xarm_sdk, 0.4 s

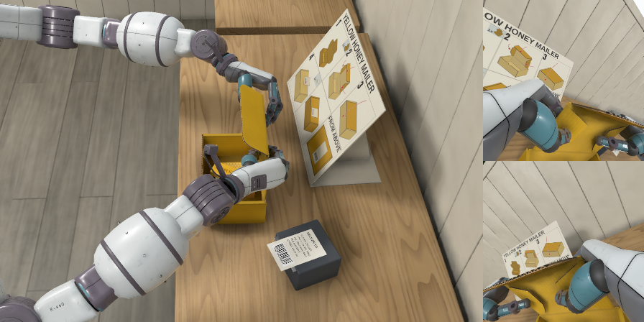R 883 -301 170, 36 83 -42, 92 -40 1, 5, tips 22 42 153, 30 67 154, 6 68 155. L 920 -184 169, -22 -88 -42, -97 25 -3, 4, tips 21 -44 152, 30 -68 154, 6 -68 154. Base. Camera 476 -1179 1197, 25 63 -74, 94 -35 2
right.set_servo_cartesian([882.8, -300.6, 169.9, 179.2, -65.0, 67.2])
right.set_gripper_position(37)
right.move_thumb(21.8, 41.8, 153.3)
right.move_index(30.3, 66.6, 154.4)
right.move_middle(5.8, 68.0, 154.6)
left.set_servo_cartesian([920.2, -184.3, 169.2, -176.1, -65.0, -108.1])
left.set_gripper_position(26)
left.move_thumb(21.5, -44.0, 152.2)
left.move_index(29.8, -67.7, 153.7)
left.move_middle(5.7, -68.5, 153.7)
base.move(0.0, 0.0, 0.0)

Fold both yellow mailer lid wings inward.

right.set_servo_cartesian([873.5, -303.3, 170.0, 176.5, -65.2, 69.2])
right.set_gripper_position(54)
right.move_thumb(21.8, 40.7, 153.3)
right.move_index(30.3, 67.6, 154.5)
right.move_middle(5.8, 69.0, 154.6)
left.set_servo_cartesian([913.2, -177.3, 169.3, -174.8, -65.5, -107.3])
left.set_gripper_position(46)
left.move_thumb(21.9, -43.3, 152.3)
left.move_index(29.8, -68.8, 153.8)
left.move_middle(5.6, -70.3, 153.6)
base.move(0.1, 0.0, 0.0)
